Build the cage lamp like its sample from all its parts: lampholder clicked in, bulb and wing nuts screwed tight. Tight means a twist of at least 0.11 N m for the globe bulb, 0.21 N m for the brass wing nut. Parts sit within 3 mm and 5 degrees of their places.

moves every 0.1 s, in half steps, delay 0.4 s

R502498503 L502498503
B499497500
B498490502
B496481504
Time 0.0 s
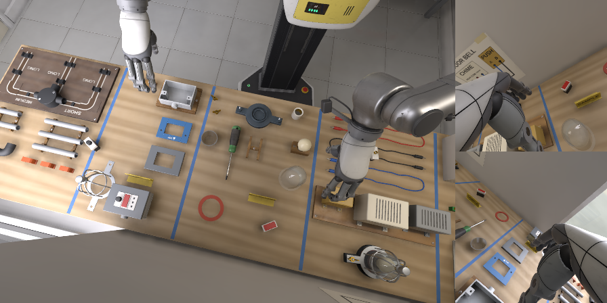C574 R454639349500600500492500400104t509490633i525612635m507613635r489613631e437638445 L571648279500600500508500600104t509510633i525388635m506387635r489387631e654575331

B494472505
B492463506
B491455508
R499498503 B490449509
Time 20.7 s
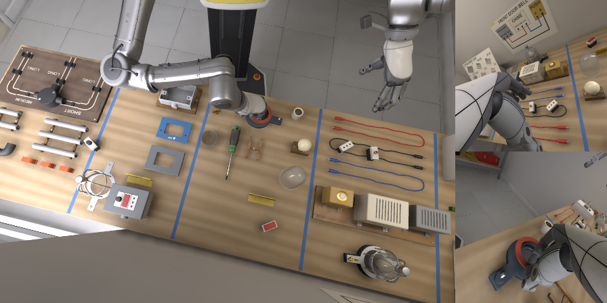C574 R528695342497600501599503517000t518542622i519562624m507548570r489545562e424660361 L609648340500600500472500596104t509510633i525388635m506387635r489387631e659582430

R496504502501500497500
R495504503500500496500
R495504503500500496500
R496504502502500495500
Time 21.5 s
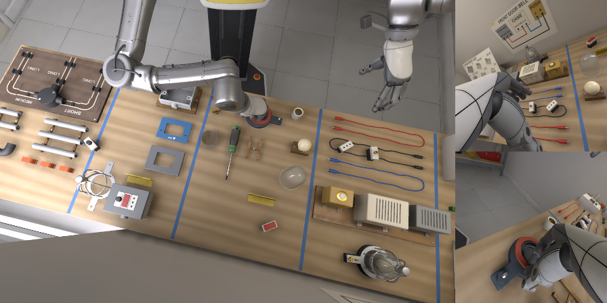C574 R527697342493600504598506516000t518542622i519562624m507548570r489545562e425661361 L609648340500600500472500596104t509510633i525388635m506387635r489387631e659582430

hold
hold
Rt500502499i500497498
Rt500501500i500501500
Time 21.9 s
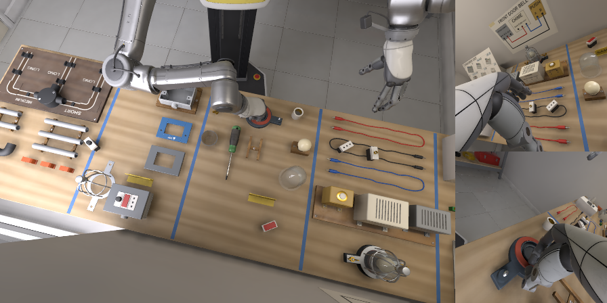C574 R527698342497600504599503516000t518541622i519562624m507548570r489546562e423662362 L609648340500600500472500596104t509510633i525388635m506387635r489387631e659582430

Rt500499500
Ri500501500
Rt499495500i499503500m500499503r500499503
Rt499493500i499506500m500500506r500499505
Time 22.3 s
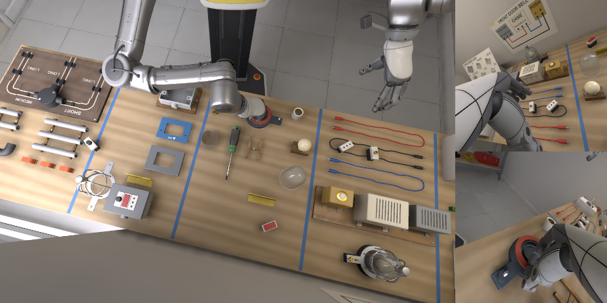C574 R527698342497600504599503516000t518541623i519562623m507548569r489546562e423662362 L609648340500600500472500596104t509510633i525388635m506387635r489387631e659582430

Rt499492500i499507500m500499508r500499506
Rm499500507r500499505
Ri500502500r500498504
Rr500499503
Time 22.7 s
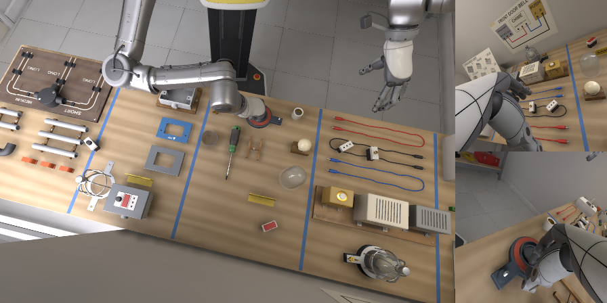C574 R527698342497600504599503516001t518539623i519564624m507547571r489546563e423662362 L609648340500600500472500596104t509510633i525388635m506387635r489387631e659582430

Rm500500502
Rr500500501
hold
hold
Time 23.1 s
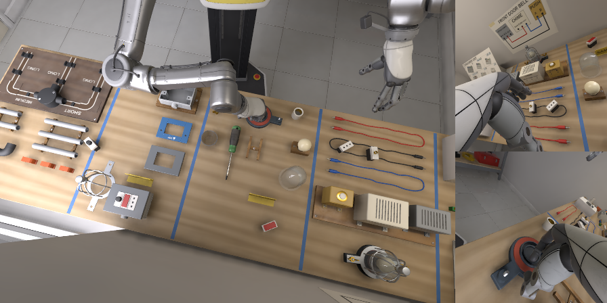C574 R527698342497600504599503516011t517532623i518570624m506547579r489543570e423662362 L609648340500600500472500596104t509510633i525388635m506387635r489387631e659582430

hold
Lr500509501
Lr499540495
Li501500500r500566467
Lr500557446
Lr502528451
Lr501506473
Lr501500490
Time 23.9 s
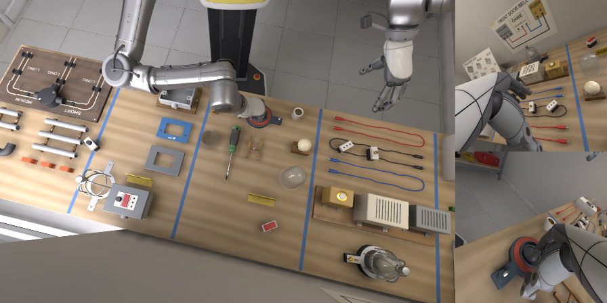C574 R527698342497600504599503516011t517532623i518570624m507547580r489543571e423662362 L609648340500600500472500596104t509510633i525388635m506387635r488413630e659582430

Lr500500495
R496490502 L495492503500498500500t501495501i500504501m500503500r500499497
R495474503 L491484504500496500500t501491501i500508501m500507500
R480454501500504500500 L475500508500488500500t502489500i500510500m500510500
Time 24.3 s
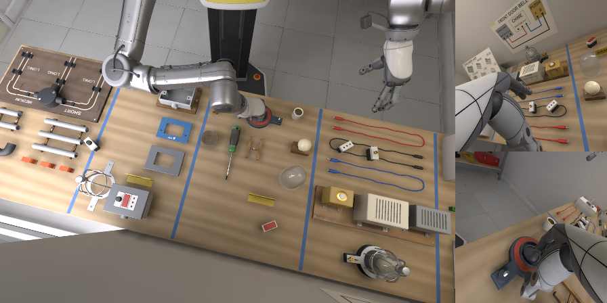C574 R527698342497600504599503516011t517532623i518570624m507547580r489543571e423662362 L609648340500600500472500596104t509510633i526388635m506387635r489457576e659582430

R457438498500512500500 L455536513500478500500t502490500i500510500m500511500
R432430497498518501500 L436566515501470497500t502491500i500509500m500511500
R410428497498524501500 L422582517501464497500t502490500i500510500m500511500e449482369
R395432495500528500500 L416590520500460500500t502490500i500510500m500511500e430490349
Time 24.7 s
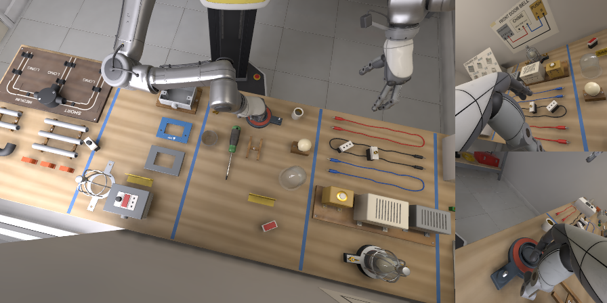C574 R526695342497600504599503516011t517532623i518570624m507547580r489543571e421659361 L608646340499600500469500595094t510503634i526394636m506392635r489456572e658581427

R386440495500530500500 L416590520500458500500t500495500i500501500m500502500r500500499
R385448495498532501500 L423586519500460500500t501480498i499508499m500509498r500500497
R382452494498532501500 L431576518500464500500t500499500i500502500m500502500r500501500
R382452494498532501500 L448562516500472500500t500493500i500504500m500505500r500501500
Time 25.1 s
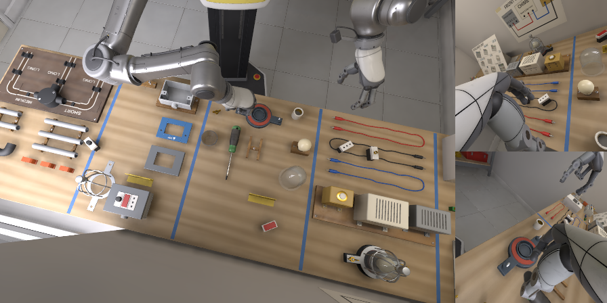C574 R511680341497600503600503500011t517532623i518570624m507547580r489543571e405651366 L594662343500600500448500585068t512491634i526407636m506406635r489456572e648578402

R382452494498532501500 L468546511500484500500t499508501i500499500m500499501r500500502
R383452496500532500500 L484526508500492500500
R385452495500532500500 Lt499505500
R384452494500534500500 L501500502
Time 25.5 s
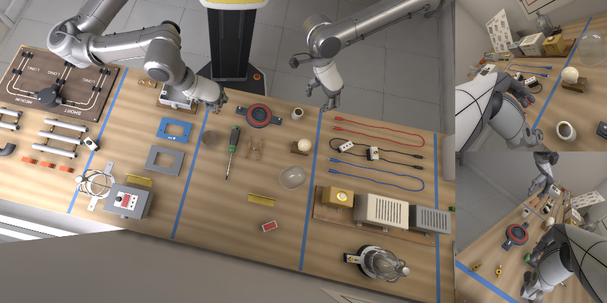C574 R485668339498600502597502476011t517532623i518570624m507547580r489543571e383641381 L578680347500600500426500567051t514480634i525413635m506413635r489457570e630586375

R384452494498534501500
R391456495498530501500
R403462496500526500500
R423468497500522500500
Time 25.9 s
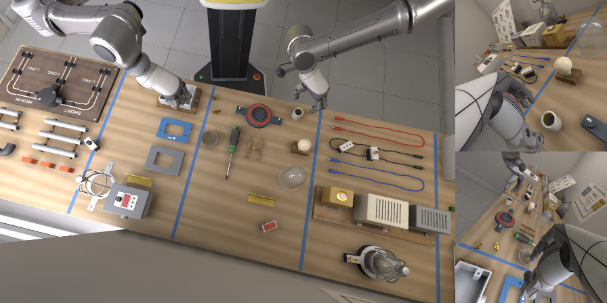C574 R459658338500600501588501453011t517532623i518570624m507547580r489543571e367628401 L575685348500600500422500563057t513486634i525412635m506413635r489457572e627589371

R448476498498516501500
R471486499
R487494502501502502500
hold
